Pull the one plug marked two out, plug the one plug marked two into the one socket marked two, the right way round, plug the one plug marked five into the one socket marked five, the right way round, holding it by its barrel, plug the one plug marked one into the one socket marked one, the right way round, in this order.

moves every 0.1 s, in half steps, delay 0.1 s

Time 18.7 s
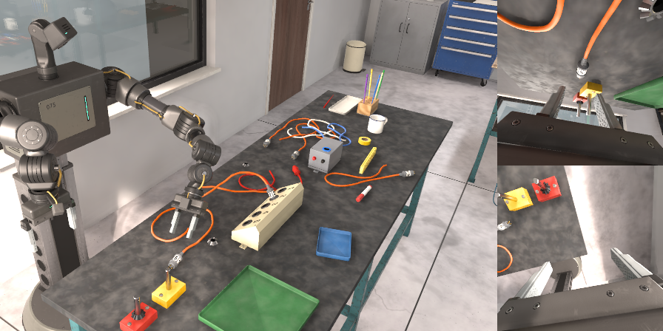C530 R381700493500600500443500418110e322620510 L455748554474574437591497459055e452694655

L496536487
hold
hold
hold
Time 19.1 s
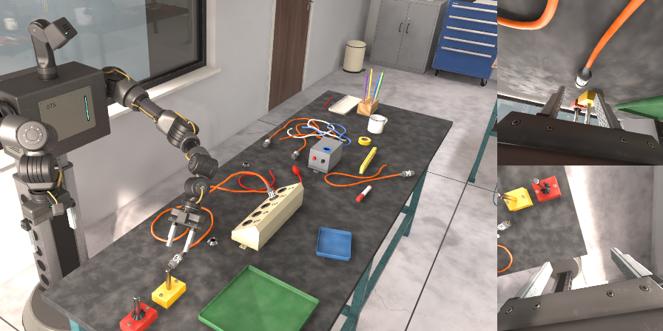C530 R381700493500600500443500418110e322620510 L453756550474574438592500462055e448697649

hold
L497522491
L495544483
L492550483
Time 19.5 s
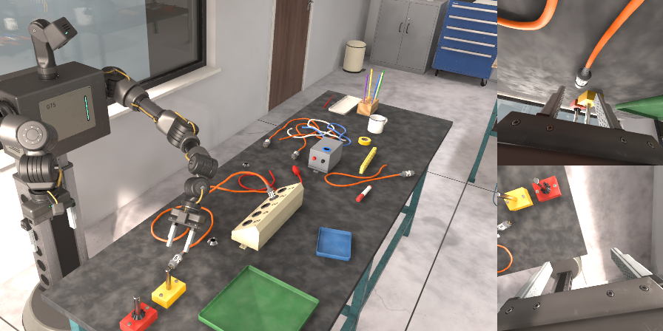C530 R381700493500600500443500418110e322620510 L453757549474574437592500462055e447697649

L495540486501500499500
L497528489
L497518491
hold
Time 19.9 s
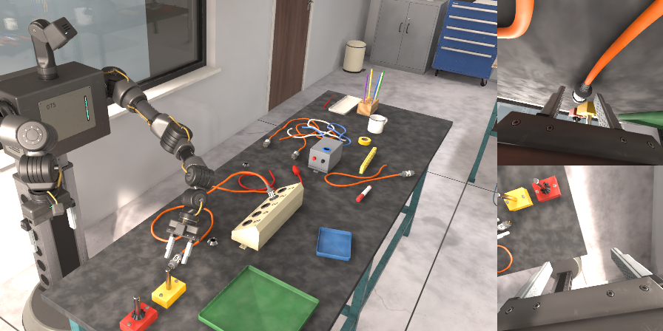C530 R381700493500600500443500418110e322620510 L452766546474574438592500461055e442699642

L500504500
hold
hold
L500498500500502500460
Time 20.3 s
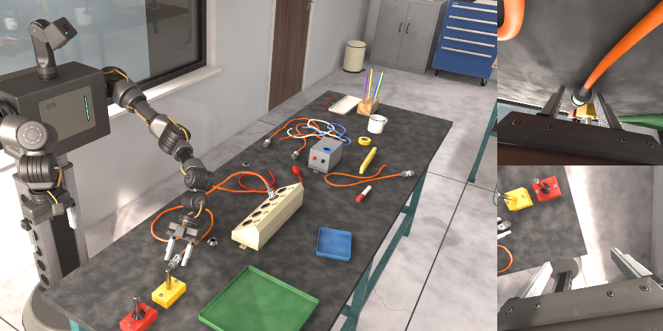C530 R381700493500600500443500418110e322620510 L451768545474574438592500462055e441699641

L500498500500502500460
L500500500500500500460
L499500501500500500460
L499500501500500500468
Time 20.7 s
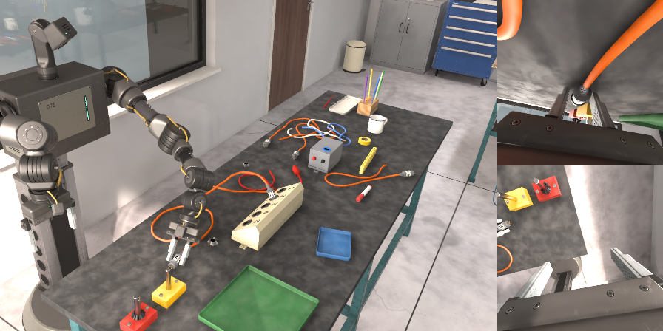C530 R381700493500600500443500418110e322620510 L451767545474574438592500461032e441699640

hold
L500494503
L497468508
L493436515499500499500
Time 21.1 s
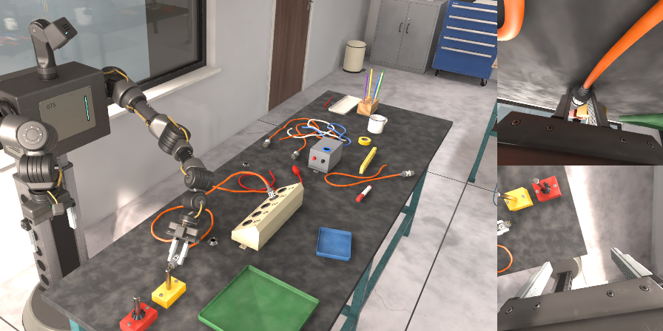C530 R381700493500600500443500418110e322620510 L451767546474574438592500461029e441699641

L494410525495504489500e551488570
L494400534489508477500e555482575
L498404535488510470500
L501412535488510467500
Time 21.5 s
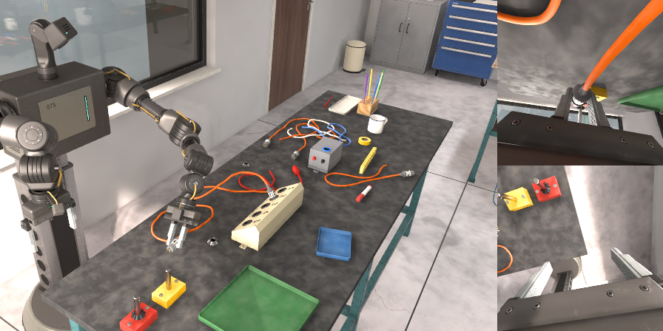C530 R381700493500600500443500418110e322620510 L450750550479574436591490459029e451697654

L506424533489510466500
L512434533491510464500
L515444533494510465500
L516450531494510465500
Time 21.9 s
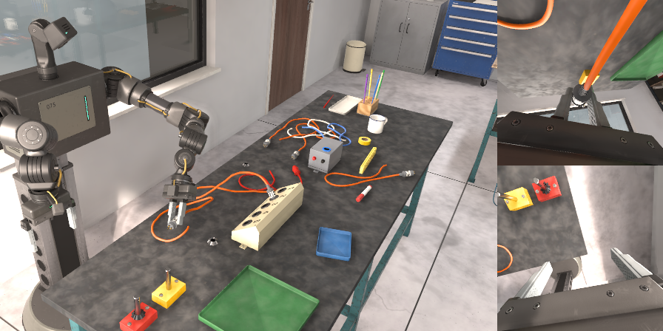C530 R381700493500600500443500418110e322620510 L451734558493572431582464455029e458692666

L518458530495510463500
L519464532495510463500
L522468532497508462500
L523474530497508462500
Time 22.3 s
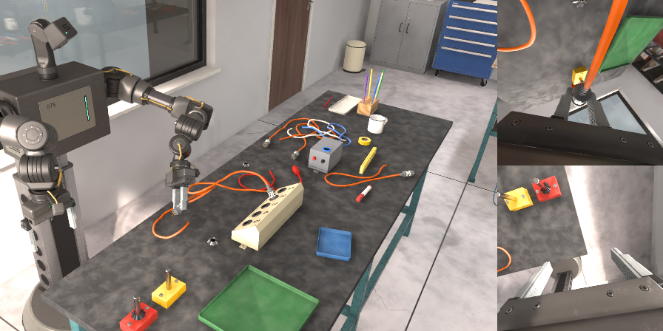C530 R381700493500600500443500418110e322620510 L455724564508569428566442452029e461687674

L523478527498508463500
L526480527499508462500
L526484527502508462500
L526486527502508462500
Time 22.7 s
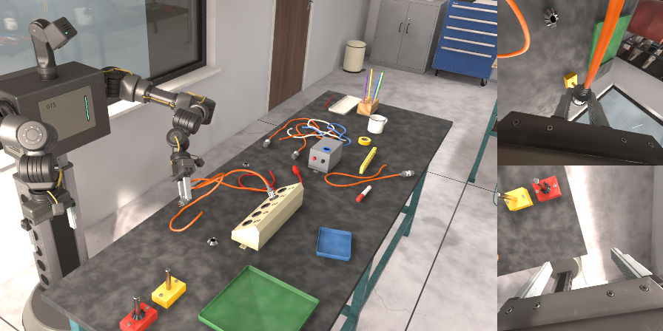C530 R381700493500600500443500418110e322620510 L461719571522564426544426450029e463685681

L528488526502506462500
L528492526505506462500
L531496526505504462500e504494527
L531496523505504462500
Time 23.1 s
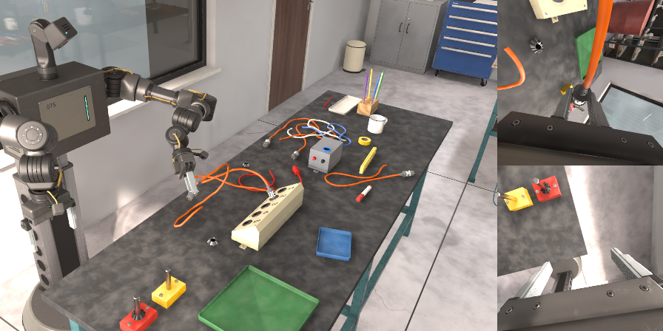C530 R381700493500600500443500418110e322620510 L466717576535557426519418446029e464684687

L532500525508504462500
L531504523509504463500
L533504523511504462500
L532506522511504462500
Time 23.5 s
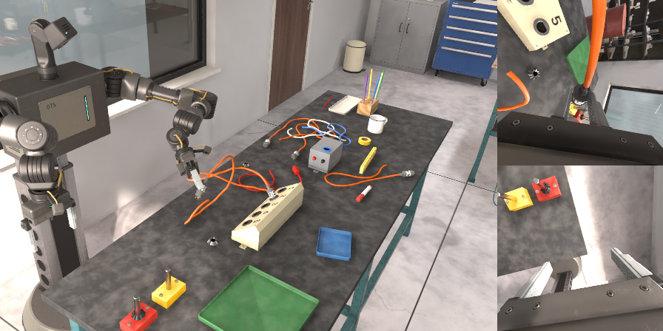C530 R381700493500600500443500418110e322620510 L473717581548550428495419441029e465685693

L532508522511502462500
L532512519511502462500
L535512519512502463500
L534514518514502462500
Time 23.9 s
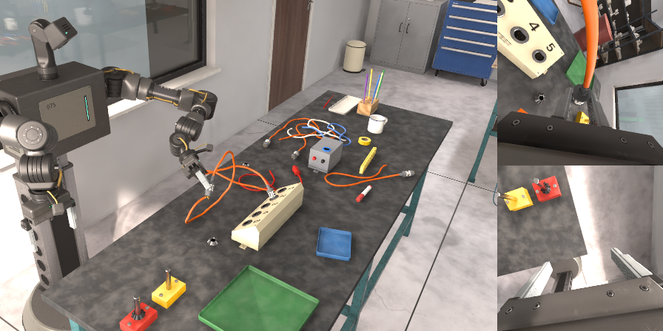C530 R381700493500600500443500418110e322620510 L481719586560540431470431434029e464688700

L534516515515500464500
L535520516515498464500
L535520513516498465500
L537524512518498464500
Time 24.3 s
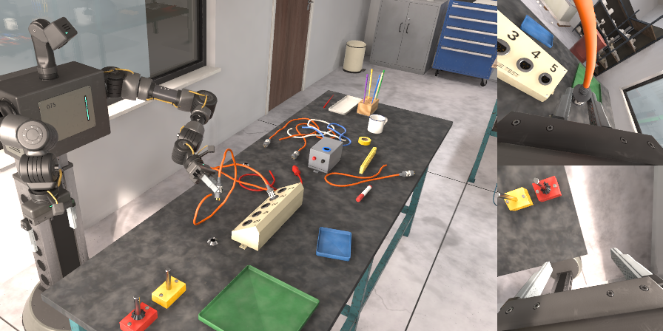C530 R381700493500600500443500418110e322620510 L487723589568532434456446429029e464689700

L539526509519498465500e502494468
L538528508519496465500
L537532504519496465500
L538538499520494466500
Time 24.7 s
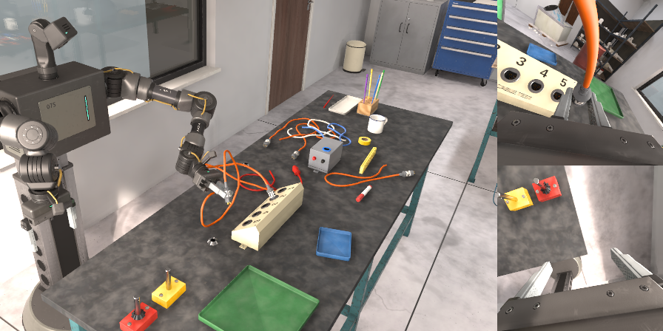C530 R381700493500600500443500418110e322620510 L496729591576522439446469422029e464688694

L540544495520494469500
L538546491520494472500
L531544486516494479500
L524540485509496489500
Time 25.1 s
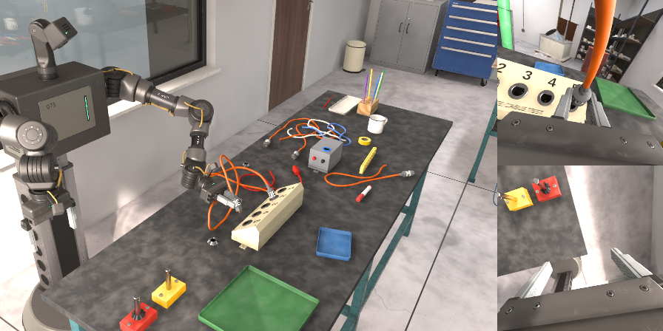C530 R381700493500600500443500418110e322620510 L504738590582513444445494417029e462693684

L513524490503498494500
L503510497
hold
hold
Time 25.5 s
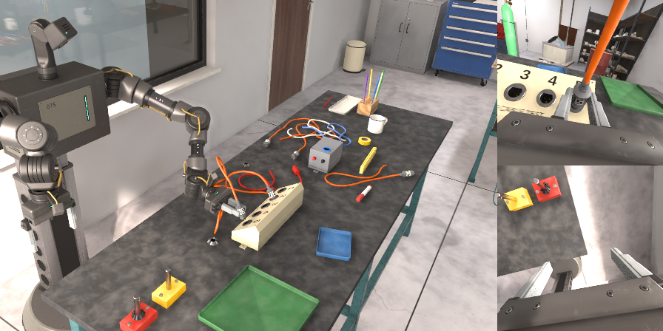C530 R381700493500600500443500418110e322620510 L508743588584510446446500416028e459698679

hold
hold
hold
hold
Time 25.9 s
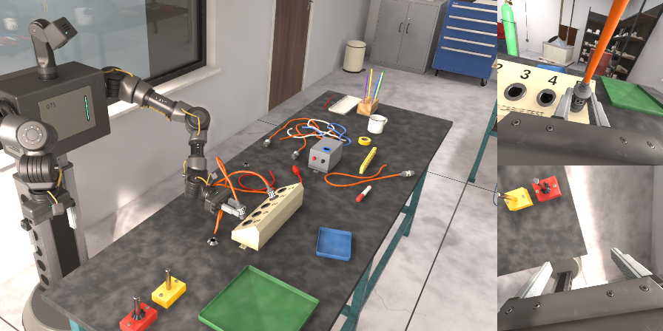C530 R381700493500600500443500418110e322620510 L507743588584510446446500416028e459698679

hold
hold
hold
hold
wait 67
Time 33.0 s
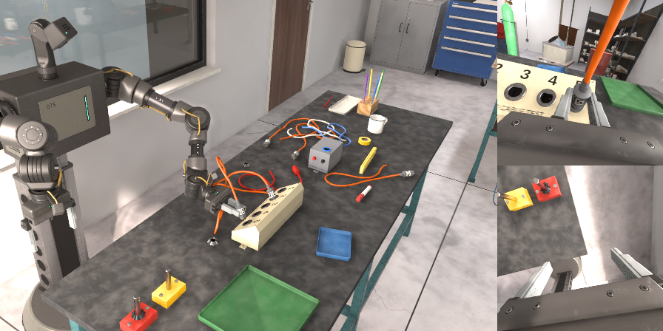C530 R381700493500600500443500418110e322620510 L508743588584510446446500416028e459698679

hold
hold
hold
hold
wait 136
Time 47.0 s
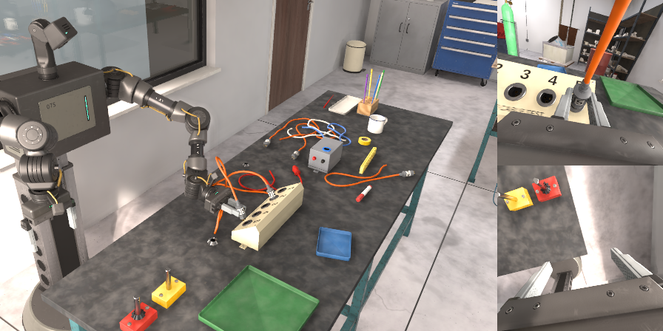C530 R381700493500600500443500418110e322620510 L508743588584510446446500416028e459698679

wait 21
L504504499497500494500
L506506497495502489500
L504508496492502486500e482536481
L504506496492500486500e479542484
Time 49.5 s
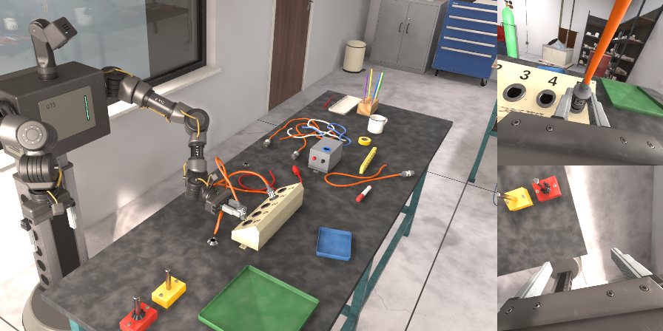C530 R381700493500600500443500418110e322620510 L508744588584506446446500416028e458700677

L503504497495500489500
L501502499497500491500e486524497
hold
hold
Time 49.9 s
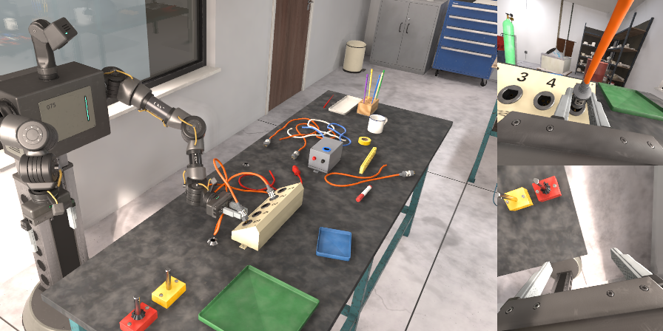C530 R381700493500600500443500418110e322620510 L509745587584497445445501416028e455706675

hold
hold
hold
hold
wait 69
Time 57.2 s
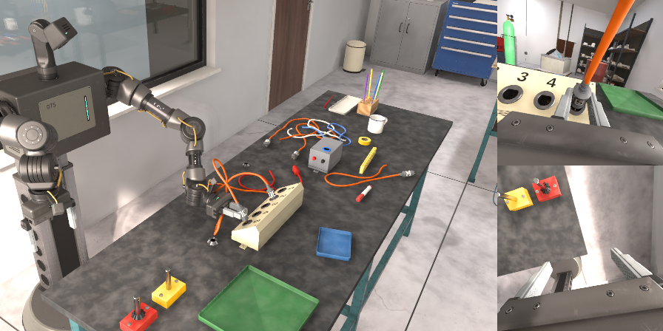C530 R381700493500600500443500418110e322620510 L509745587584497445445501416028e454707675

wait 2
L501504499
L504508499
L506512497
L506512497
L507516496
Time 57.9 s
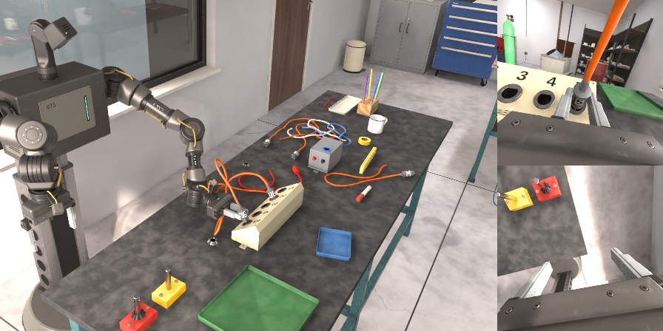C530 R380700493500600500443500418110e322620510 L510746587584496445445501416028e454708675

L510522493
L511524492
L514528492
L517530489
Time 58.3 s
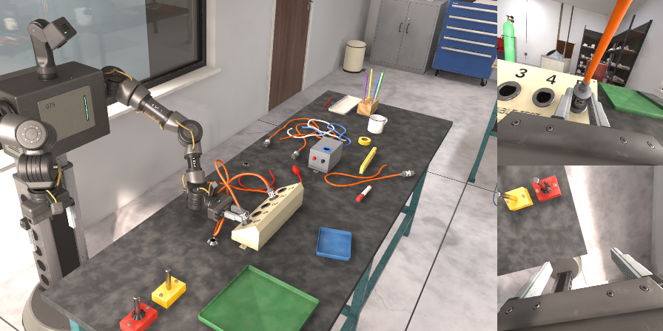C530 R380699494500600500443500418110e322620510 L511748586584495446446501416028e451711673

L517532489
L516528490
L511520495
L504506499504500504500
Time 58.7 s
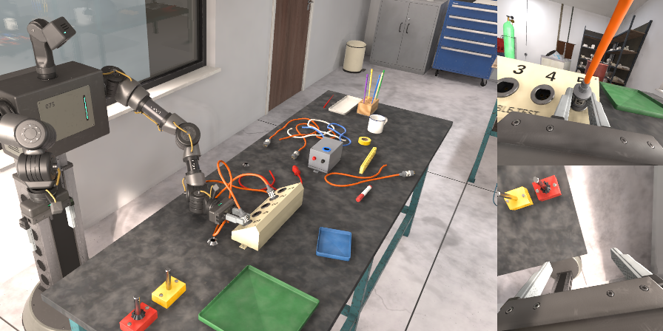C530 R380700494500600500443500418110e322620510 L512750586584495446446501416028e450713671

L499496501
L497494503
hold
hold
